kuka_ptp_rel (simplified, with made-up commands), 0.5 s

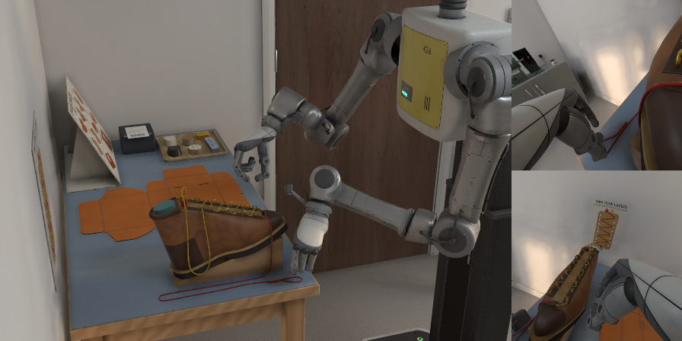R joints 15 28 -37 132 10 -79 62, 537 -91 201, 11 41 -91, 99 0 13, 4, tips 17 36 122, 19 65 124, 7 47 80, -11 44 71. L joints 2 -1 -41 101 -42 -99 102, 489 108 38, 23 -7 -97, -43 -90 -3, 4, tips 17 -36 122, 18 -65 124, 7 -47 80, -11 -43 72. Torso joints 832. Base. Camera 941 1406 935, -24 -88 -41, -96 27 -2

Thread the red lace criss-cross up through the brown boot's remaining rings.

R: PTP_REL {A1 -0.02, A2 0.10, A3 0.10, A4 0.14, A5 0.11, A6 -0.05, A7 -0.01}
R: GRIP(3.5)
L: PTP_REL {A1 1.33, A2 1.52, A3 -2.56, A4 -2.07, A5 1.88, A6 -0.90, A7 4.17}
